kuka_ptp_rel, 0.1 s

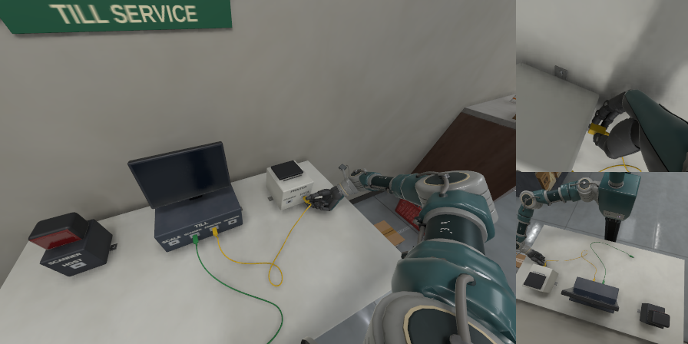R joints 73 71 -118 57 -14 66 -121, 482 -419 50, 31 94 -10, -4 -9 -100, 7, tips 13 36 123, 26 58 125, 7 59 125, -10 43 56, -22 42 51. Torso joints 760. Base. Camera 126 -39 648, 68 -28 -67, -38 -92 -1

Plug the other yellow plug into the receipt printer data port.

PTP_REL {A1 -0.19, A2 -0.30, A3 0.18, A4 -0.40, A5 0.27, A6 0.20, A7 -0.14}
GRIP(0.0)
